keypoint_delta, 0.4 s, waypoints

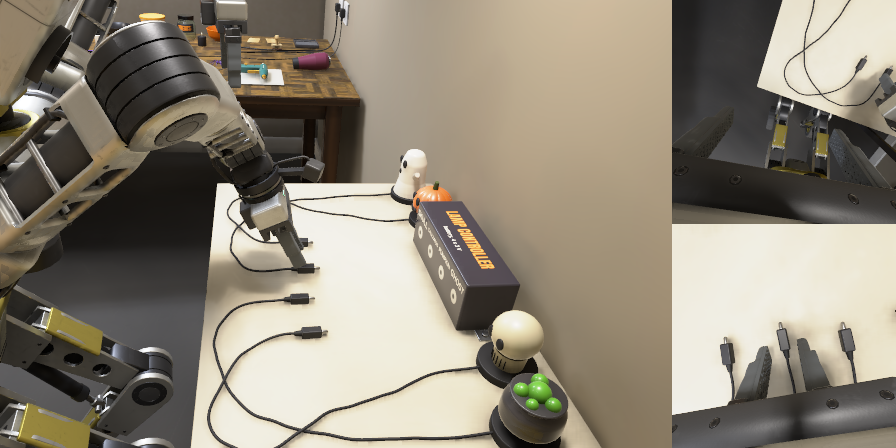R -27 479 691, 42 91 6, 14 0 -99, 31. L -164 262 921, 0 100 0, 27 0 -96, 110. Base. Camera 519, 4 52 85, 100 -7 0

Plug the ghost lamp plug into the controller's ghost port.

R511520503502500499500500498 L500500500 B500500500
